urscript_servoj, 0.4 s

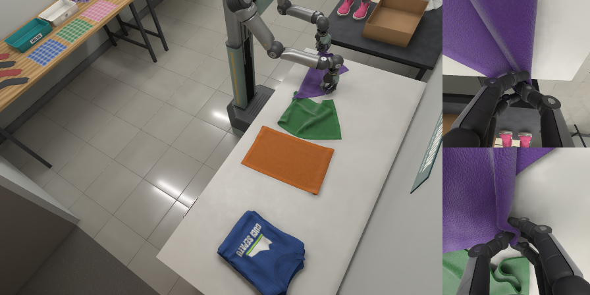R joints 30 -5 -10 58 -27 -90 4, 596 -106 819, -4 -2 -100, 83 55 -5, 3, tips 0 -11 143, 23 -5 144, 0 9 147, -23 -6 142. L joints -1 7 -15 107 -30 -105 39, 435 194 860, 7 23 -97, -99 9 -6, 1, tips 0 7 143, 23 12 141, 0 -12 149, -23 3 143. Torso joints 869. Base. Camera 897 -1441 2266, -39 38 -84, 83 54 -14
servoj([0.5166, -0.0829, -0.1720, 1.0063, -0.4682, -1.5727, 0.0741]) # right
rq_move(249) # right
set_thumb([0.000, -0.011, 0.143]) # right
set_index([0.023, -0.005, 0.144]) # right
set_middle([0.000, 0.009, 0.147]) # right
set_ring([-0.023, -0.006, 0.142]) # right
servoj([-0.0214, 0.1291, -0.2565, 1.8683, -0.5196, -1.8339, 0.6845]) # left
rq_move(253) # left
set_thumb([0.000, 0.007, 0.143]) # left
set_index([0.023, 0.012, 0.141]) # left
set_middle([0.000, -0.012, 0.149]) # left
set_ring([-0.023, 0.003, 0.143]) # left
set_torso([0.869])
set_base([0.000, 0.000, 0.0000])

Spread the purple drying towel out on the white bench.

servoj([0.4393, -0.0628, -0.1995, 1.2001, -0.4512, -1.6257, 0.1432]) # right
rq_move(255) # right
set_thumb([0.000, 0.007, 0.133]) # right
set_index([0.023, -0.012, 0.140]) # right
set_middle([0.000, -0.006, 0.141]) # right
set_ring([-0.023, -0.008, 0.141]) # right
servoj([-0.0439, 0.1240, -0.2412, 1.9086, -0.5166, -1.8179, 0.6790]) # left
rq_move(255) # left
set_thumb([0.000, -0.011, 0.132]) # left
set_index([0.023, 0.012, 0.140]) # left
set_middle([0.000, 0.008, 0.141]) # left
set_ring([-0.023, 0.006, 0.141]) # left
